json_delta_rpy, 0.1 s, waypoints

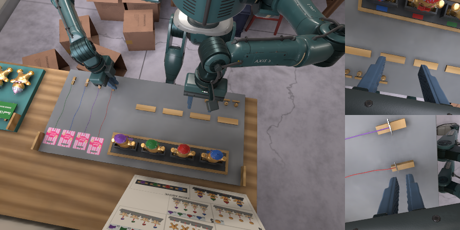R 382 -330 53, 1 21 -98, -100 1 -1, 13. L 485 26 200, 17 1 -99, -1 -100 -2, 54. Base. Camera 733 -22 746, -35 -6 -94, -17 98 1

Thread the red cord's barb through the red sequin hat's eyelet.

{"right": {"position": {"x": 3.2, "y": 0.1, "z": -4.2}, "rotation": {"roll": -0.3, "pitch": 0.2, "yaw": -0.9}}, "left": {"position": {"x": 1.0, "y": -0.6, "z": 0.2}, "rotation": {"roll": 0.3, "pitch": 0.1, "yaw": 0.1}}, "base": {"forward": 0.1, "left": 0.2, "turn_left": 0.0}}
